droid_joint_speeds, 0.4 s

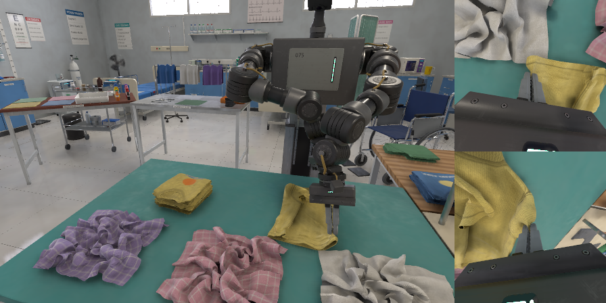R joints 81 2 -103 92 -52 -21 -35, 492 103 857, 20 40 -89, -51 82 26, 3. L joints 77 -6 -92 34 -68 -24 115, 694 75 827, 31 12 -94, -17 -97 -18, 3. Torso joints 751. Base. Camera 1306 -47 1277, -89 -25 -37, -27 96 0

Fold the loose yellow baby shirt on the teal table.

[-0.08, 0.19, 0.05, 0.19, 0.05, -0.14, 0.22, 1.00, -0.01, -0.18, -0.05, -0.27, -0.01, -0.03, -0.02, 1.00, 0.000, 0.000, 0.000, 0.000]
